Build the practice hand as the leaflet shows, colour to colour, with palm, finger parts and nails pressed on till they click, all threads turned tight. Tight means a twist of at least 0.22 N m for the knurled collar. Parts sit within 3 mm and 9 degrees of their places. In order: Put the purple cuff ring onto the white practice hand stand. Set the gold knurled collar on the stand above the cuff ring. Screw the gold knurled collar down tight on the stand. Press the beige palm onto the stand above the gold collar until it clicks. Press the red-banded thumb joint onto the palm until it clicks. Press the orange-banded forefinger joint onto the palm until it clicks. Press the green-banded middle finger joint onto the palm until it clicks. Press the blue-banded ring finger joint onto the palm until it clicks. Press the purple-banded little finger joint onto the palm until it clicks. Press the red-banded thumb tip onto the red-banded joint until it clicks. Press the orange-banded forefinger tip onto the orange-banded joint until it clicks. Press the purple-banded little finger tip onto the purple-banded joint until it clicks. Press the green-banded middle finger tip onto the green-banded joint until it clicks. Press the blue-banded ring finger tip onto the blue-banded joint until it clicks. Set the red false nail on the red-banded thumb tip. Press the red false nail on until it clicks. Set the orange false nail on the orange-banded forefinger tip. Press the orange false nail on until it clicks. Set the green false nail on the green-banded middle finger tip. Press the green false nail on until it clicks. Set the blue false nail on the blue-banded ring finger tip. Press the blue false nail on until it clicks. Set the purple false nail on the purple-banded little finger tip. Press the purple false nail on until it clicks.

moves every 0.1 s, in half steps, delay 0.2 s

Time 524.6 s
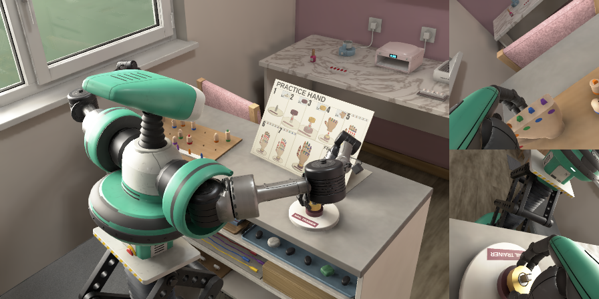C532 R557747560500600499400500492034t516522624i524569625m506571625r490542556l478542551e552680490 L413733730500600500439500420059t514490624i524417625m506416625r490460566l479461559e367686633

R501498502502610499500t501518496i499492498r499501500
R501498502500610500500t501520495i499491497
R501498502501600502500i499491498
R503498500503588500500t500520495e480484438
R503498500502560499500
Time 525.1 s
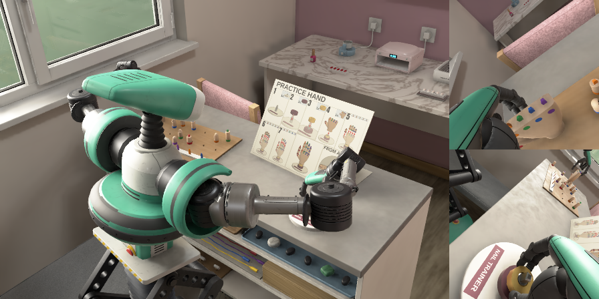C532 R557748560500600499438501578034t516522624i524569625m506571625r490543556l478542551e548679466 L413733730500600500439500420059t514490624i524417625m506416625r490460566l479461559e367686633

R501498502502528499500
hold
hold
R503498500t500519496
Rt500509498i499496499m500495498
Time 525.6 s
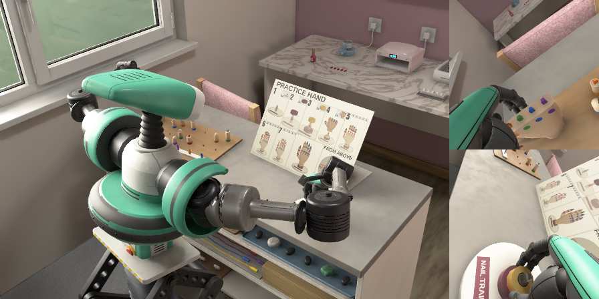C532 R557748560500600500469500595034t516522624i524569625m506571625r490543556l478542551e546677461 L413733730500600500439500420059t514490624i524417625m506416625r490460566l479461559e367686633

Rt500499500i500501500m500500501
Rm500501500
Rt500499500i500502500m500502500
Rt500499500i500502500m500502499
Rt500497500i500503500m500503500
Rt499493500i500508500m500507500r500500503l500500502
Rt499495500i499507500r500500504l501498505
Rr500499503l500499503
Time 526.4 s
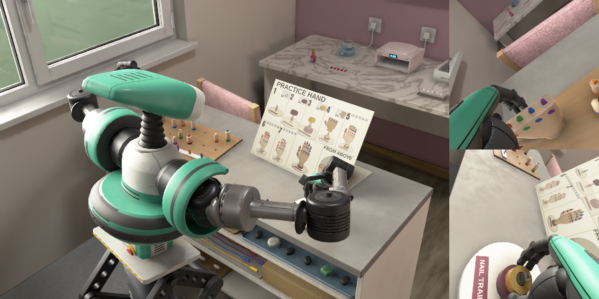C532 R557747560500600500469500595045t516516625i525575625m506576625r490543557l478542552e546677461 L413733730500600500439500420059t514490624i524417625m506416625r490460566l479461559e367686633

Rr500498506l501498505
hold
Rr500500503
R500500500500482500500r500500502l500500502
R500500500500452500500
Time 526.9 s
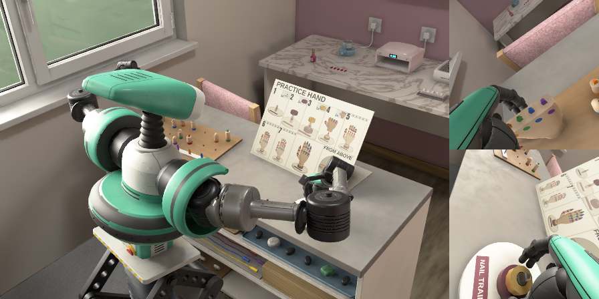C532 R557747560500600500469500595052t515513625i524580625m506580625r490541564l479539558e546677461 L413733730500600500439500420059t514490624i524417625m506416625r490460566l479461559e367686633

R500500500500422500500
R500500500500402500500r500499501
R500500500500394500500
R500500500500390500500
R499500498499390498500
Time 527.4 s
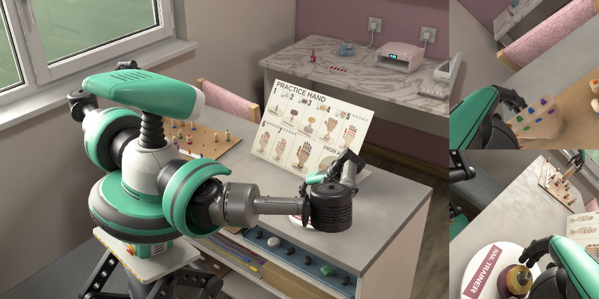C532 R558747560500600500416500554052t515513625i524580625m506580625r490540566l478539560e551679475 L413733730500600500439500420059t514490624i524417625m506416625r490460566l479461559e367686633

R499500498499390498500e501498600
R502500499499390498500
R503500500499390498500
R501500502498390497500
R500500500498390497500
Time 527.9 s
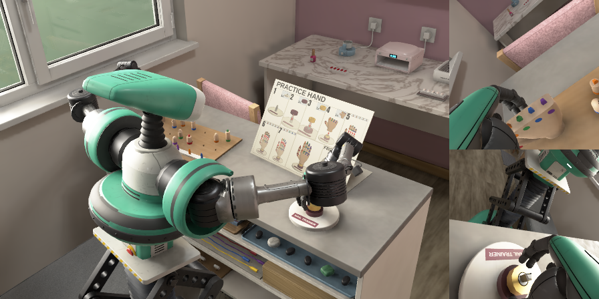C532 R558747560499600501409500460052t515513625i524580625m506580625r490540566l478539560e551680499 L413733730500600500439500420059t514490624i524417625m506416625r490460566l479461559e367686633

R502500499498390497500e486480539
R502500499499390496500e486458532
R503498500499390496500
R503498500500390497500
R501498502499390498500e496464488
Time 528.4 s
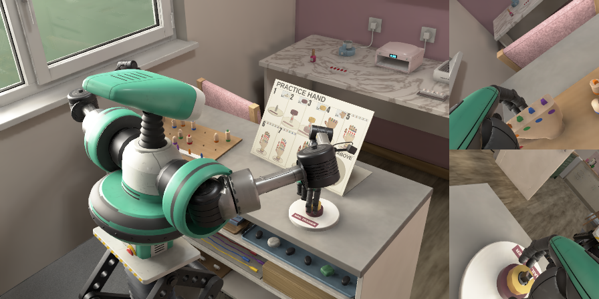C532 R558747560500600501483500401052t515513625i524580625m506580625r490540566l478539560e548674509 L413734730500600500439500420059t514490624i524417625m506416625r490460566l479461559e367686633

R501498502500390497500
R500498500500392497500
R500500500500392497500
R500498500500392497500
R500498500500392500500
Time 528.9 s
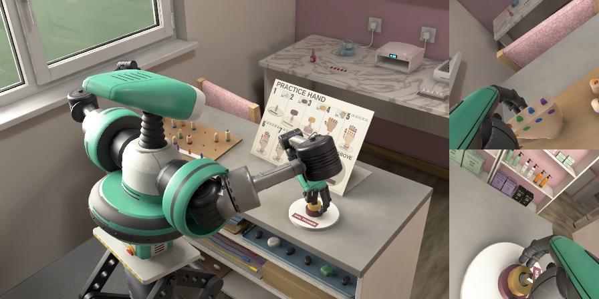C532 R558747561500600500573500431052t515513625i524580625m506580625r490540566l478539560e548666501 L413733730500600500439500420059t514490624i524417625m506416625r490460566l479461559e367686633

R498498501500400500500
R497500500502412499500e505512415
R497500500502440499500
R500498500502472499500
hold
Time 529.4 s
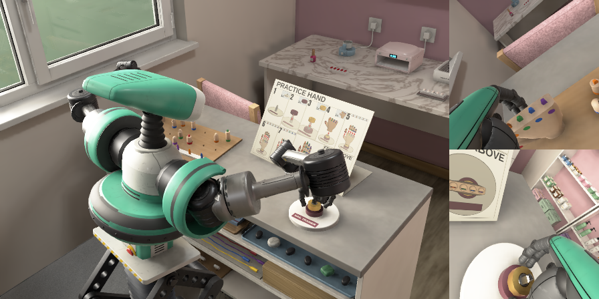C532 R558747561500600500600500506052t515513625i524580625m506580625r490540566l478539560e549666482 L413733730500600500439500420059t514490624i524417625m506416625r490460566l479461559e367686633

hold
Rt500501500i500499500m500499500
Rt500505500i500495500m500495500
hold
Rt500505500i500495500m500495500
